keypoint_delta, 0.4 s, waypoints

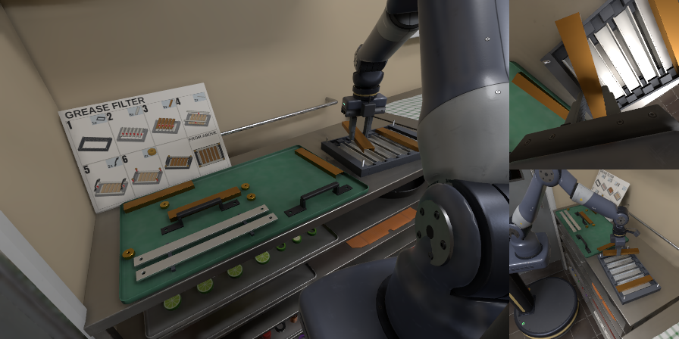R 295 333 695, 0 100 4, 100 0 0, 31. Base. Camera 417, -5 52 85, 99 10 0

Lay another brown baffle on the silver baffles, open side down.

R610507529510501491483501511 B500500500
